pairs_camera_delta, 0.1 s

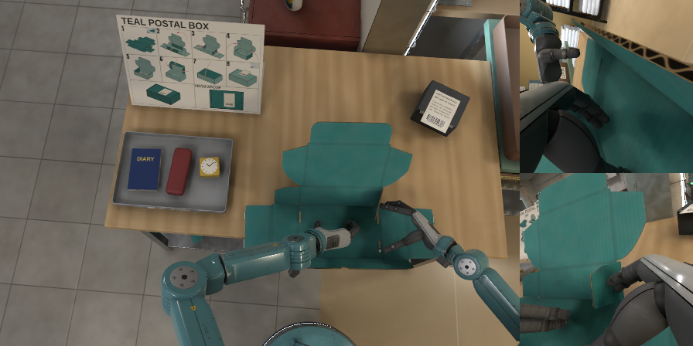R 338 146 1211, -87 14 48, 1 -95 31, 96, tips 15 -12 123, 21 106 124, 4 106 125. L 202 146 1249, 7 -30 95, -100 -5 5, 65, tips 12 -7 124, 17 -86 125, 4 -88 125. Base. Camera 1249, 0 -31 -95

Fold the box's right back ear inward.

R: position x=-42 y=-4 z=+6 rotation rx=-0.1 ry=-0.2 rz=-0.2 thumb thumb_x=+0 thumb_y=+0 thumb_z=+0 index index_x=+1 index_y=+0 index_z=+0 middle middle_x=+0 middle_y=+0 middle_z=+0 | L: position x=-2 y=+5 z=+10 rotation rx=-0.8 ry=-1.2 rz=+0.3 grip=+1 thumb thumb_x=+3 thumb_y=+1 thumb_z=+0 index index_x=+4 index_y=-1 index_z=+1 middle middle_x=+0 middle_y=+1 middle_z=+0
